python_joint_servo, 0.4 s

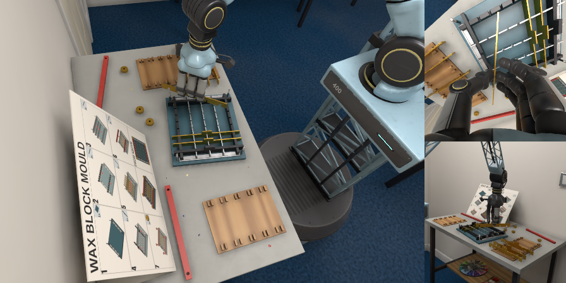R joints 71 39 49 121 -44 38 -39, 536 -280 910, 4 3 -100, 69 72 5, 0, tips 0 -13 177, 30 15 178, 0 8 176, -30 14 178. Torso joints 506. Camera 836 243 1610, -32 -40 -86, -88 46 11
arm.servo_j([1.242, 0.681, 0.854, 2.113, -0.772, 0.671, -0.675])
arm.gripper.move(0.000)
arm.move_thumb(0.000, -0.013, 0.177)
arm.move_index(0.030, 0.015, 0.178)
arm.move_middle(0.000, 0.008, 0.176)
arm.move_ring(-0.030, 0.014, 0.178)
torso.move(0.506)

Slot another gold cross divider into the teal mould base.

arm.servo_j([1.197, 0.697, 0.943, 2.176, -0.838, 0.687, -0.844])
arm.move_thumb(0.000, -0.006, 0.174)
arm.move_index(0.030, 0.014, 0.178)
arm.move_middle(0.000, -0.004, 0.170)
